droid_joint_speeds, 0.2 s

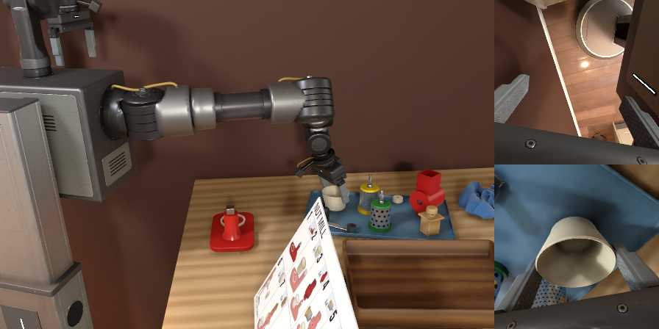R joints 97 71 -123 88 -54 -14 -29, 496 -632 56, 24 -24 -94, 70 72 0, 83. L joints 153 14 -85 116 -69 62 109, 272 51 509, 0 -1 -100, -99 17 0, 110. Torso joints 761. Base. Camera -915 -829 769, 87 30 -40, 30 -95 -4

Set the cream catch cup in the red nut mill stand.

[0.32, 0.15, 0.18, 0.38, -0.56, -0.06, 0.46, 0.30, 0.00, 0.00, 0.00, 0.00, 0.00, 0.00, 0.00, 0.00, 0.000, 0.000, 0.000, 0.00]
